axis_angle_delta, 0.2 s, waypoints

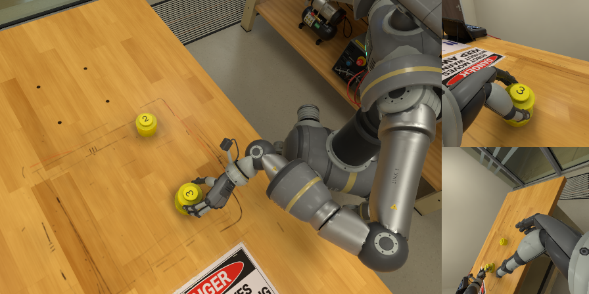R 576 -172 1106, 9 99 -6, 91 -11 -40, 81, tips 13 -10 103, 18 89 104, 3 90 105, -11 90 102, -24 88 86. L 621 428 897, 73 -3 -68, -4 -100 0, 56, tips 12 -5 105, 19 -74 106, 5 -74 105, -9 -36 47, -18 -35 42. Camera 613 693 1660, -5 -48 -88, -98 -15 14

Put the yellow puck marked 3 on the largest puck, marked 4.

right position: 0.0 0.0 0.0
left position: 0.2 0.0 -0.5; gripper: 4.1; thumb: 0.2 -1.9 -0.2; index: -0.1 1.0 0.0; middle: -0.1 1.0 -0.1; ring: 0.0 0.0 0.0; little: 0.0 0.0 0.0
